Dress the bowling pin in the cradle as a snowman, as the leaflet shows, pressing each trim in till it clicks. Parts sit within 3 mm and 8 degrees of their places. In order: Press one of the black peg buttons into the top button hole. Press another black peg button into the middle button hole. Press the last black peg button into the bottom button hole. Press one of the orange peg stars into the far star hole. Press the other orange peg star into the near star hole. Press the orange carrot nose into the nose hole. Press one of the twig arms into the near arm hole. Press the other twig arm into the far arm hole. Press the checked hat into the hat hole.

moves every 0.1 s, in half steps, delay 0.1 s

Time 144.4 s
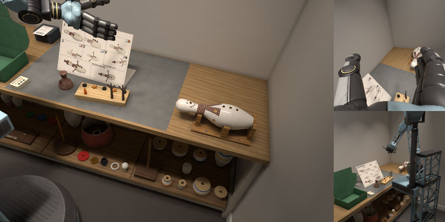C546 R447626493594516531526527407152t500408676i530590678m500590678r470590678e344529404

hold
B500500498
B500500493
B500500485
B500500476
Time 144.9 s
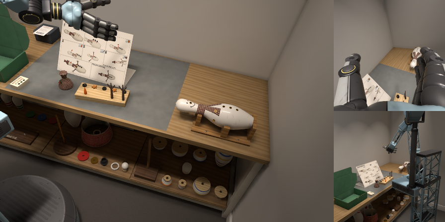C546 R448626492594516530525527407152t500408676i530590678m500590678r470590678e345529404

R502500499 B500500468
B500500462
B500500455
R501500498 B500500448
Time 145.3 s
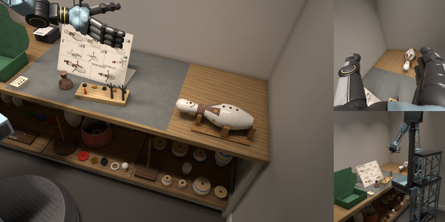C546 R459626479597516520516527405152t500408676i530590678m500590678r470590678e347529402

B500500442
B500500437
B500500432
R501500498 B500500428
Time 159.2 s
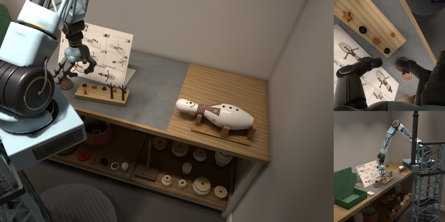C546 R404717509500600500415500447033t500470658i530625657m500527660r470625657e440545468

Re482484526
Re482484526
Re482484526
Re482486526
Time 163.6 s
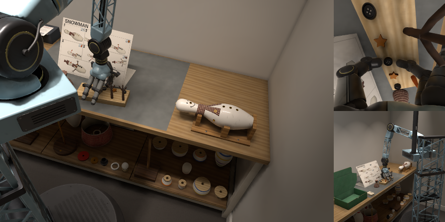C546 R433737506500600500453500412033t500471658i530625657m500527660r470625657e451555486

hold
Rm500499500
Rt500504500m500495500
Rt500507500m500492500
Rt500511500m500489500
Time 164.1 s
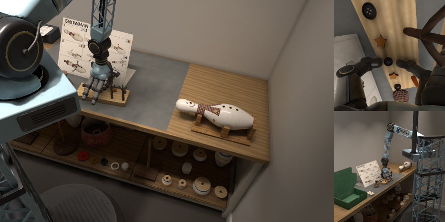C546 R433737506500600500453500412032t500471658i530625657m500526660r470625657e451555486

Rt500511500m500490500
Rt500509500m500495500
Rt500497499i500499501m500498499r500499501
Rt500498498i500493506m500496497r500493506
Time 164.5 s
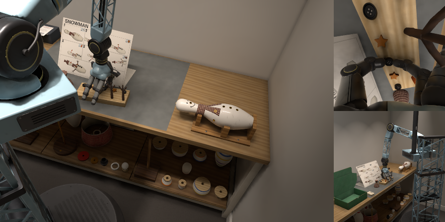C546 R433737506500600500453500412017t500478659i530625657m500519661r470625657e451555486

Rm500495497
R499496498t500503499i500493506m500494498r500493506
R500488500t500503499i500492506r500492506
R500484500i500492506r500492506
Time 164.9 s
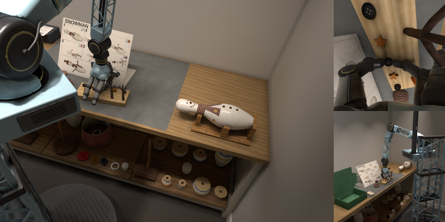C546 R433737506500600500453500412018t500476657i530619662m500517659r470619662e451555486

R500482500t500502499i500492505m500497499r500492505
R500480500
R500478500
R501476498
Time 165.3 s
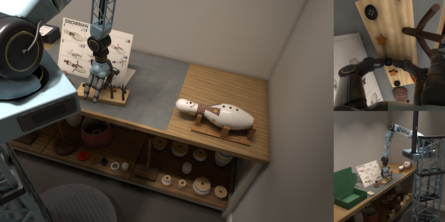C546 R432733506500600500453500412017t500476658i530609669m500517660r470609669e452552485

R501476498i500501500r500501500
hold
R500496500
R500500500
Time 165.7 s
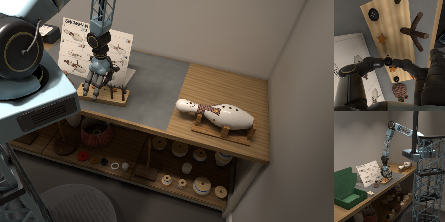C546 R433729506500600500453500412017t500476658i530610668m500517660r470610668e453548483

Ri500501499r500501499
R502496499
R504480499
R509460497
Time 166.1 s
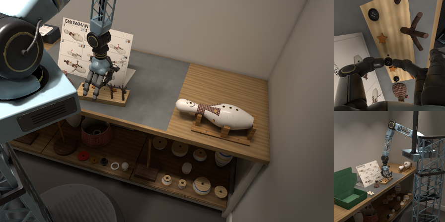C546 R433729506500600500453500412017t500476658i530610668m500517660r470610668e454548482

R521436492
R538422486
R560420481
R575428475
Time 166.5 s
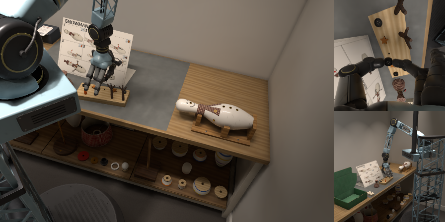C546 R437717505500600500452500412017t500476658i530611668m500517660r470611668e460538475

R586438472502500501500i500499501r500499501
R593446470508500502500i500497502m500496498r500497502
R598454467516502503500t500503499i500496503r500496503
R596462467522502503500t500504499i500496502m500494498r500496502
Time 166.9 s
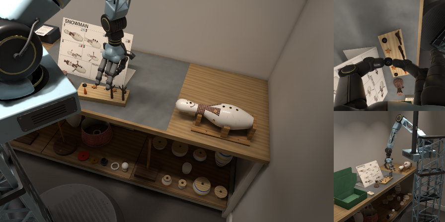C546 R454703499499600503453502412017t500476658i530610668m500517660r470610668e474527459

R569476473520502502500i500496502r500496502
R541486483514502502500t500503499i500498501m500496498r500498501e444468518
R524494489508500502500t500502499e431480535
R526492489508500502500i500502499r500502499e430486537
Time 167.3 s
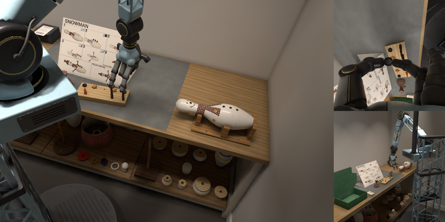C546 R469697494497599516451513414017t500476658i530605671m500517660r470605671e470517454

R532490491510502501500i500503498r500503498e443490530
R530488492509500499500i500503498r500503498e471494512
R530492490508500500500
R549488484514502502500
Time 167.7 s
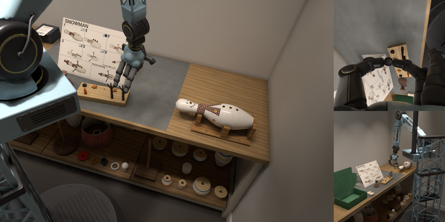C546 R474696492496597522451517415017t500476658i530608669m500517660r470608669e460515459

R575482475522502503500i500502499m500497499r500502499
R598478467524504503500
R605478463524504503500
R606482461522504503500
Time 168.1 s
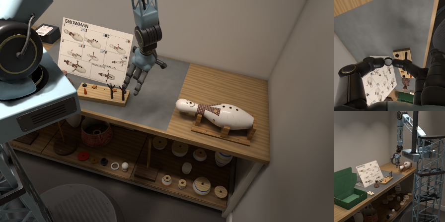C546 R486693489495594533450526418017t500476658i530610668m500517660r470610668e466515454

R604484463518504503500
R605486465512506502500
R607486466506506500500
R605488465501508498500
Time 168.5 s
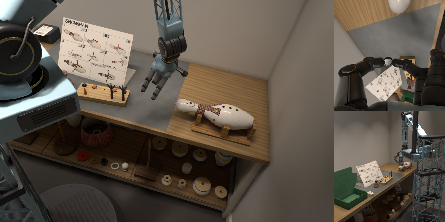C546 R510688481495589546446536424017t500476658i530611668m500517660r470611668e480516444

R604490467494508498500
R604492469489508496500e509514505
R604494467483508493500e493520529
R601496470478508491500e482524545
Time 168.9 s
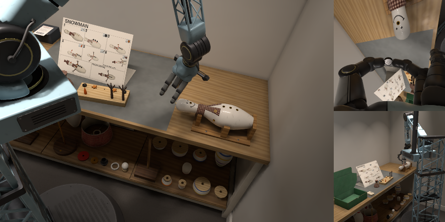C546 R533686473498590543442534426017t500476658i530611668m500517660r470611668e486519440

R602498473471510491500
R604504473464510489500i500499500m500496498r500499500
R602510473460510486500t500503499i500498501m500495498r500498501
R597516477459510483500i500496502r500496502
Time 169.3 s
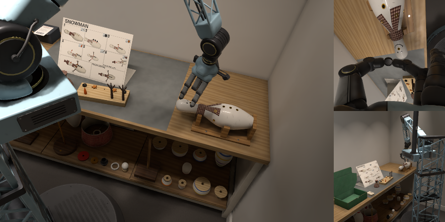C546 R555686466505597525439523424017t500476658i530610668m500517660r470610668e482526451

R592522478461508484500t500504498i500495503m500494497r500495503
R581528481468506488500i500494504r500494504
R564534484481504492500i500494503r500494503
R541536488t500504499
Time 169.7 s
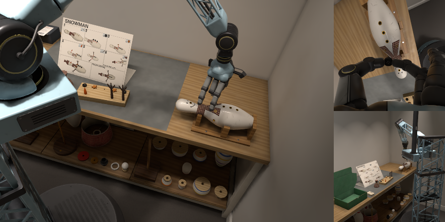C546 R574690461514599499437508423017t500476658i530605671m500516660r470605671e478545467

R521528492
R507518496
R502510501t500503499m500495498
R502506501501500498500i500502500r500502500
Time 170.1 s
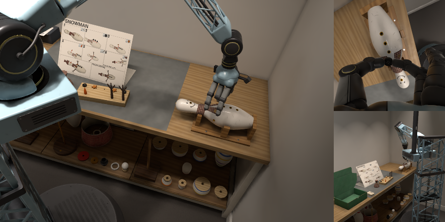C546 R580696459515599496436507424017t500476658i530601673m500516660r470601673e481553468

R502502499i500502499r500502499
Ri500502499r500502499
hold
hold
